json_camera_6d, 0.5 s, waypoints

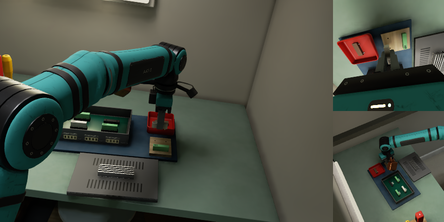R -21 41 1081, -13 86 49, 2 50 -87, 11. Camera 653, 12 -86 -49
{"arm": {"position": [-0.021, 0.041, 1.081], "rotation": [0.991, 0.105, 0.079, 0.016, 0.500, -0.866], "gripper": 0.011}}

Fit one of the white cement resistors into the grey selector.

{"arm": {"position": [-0.154, -0.014, 1.115], "rotation": [0.991, 0.104, 0.079, 0.017, 0.498, -0.867], "gripper": 0.000}}
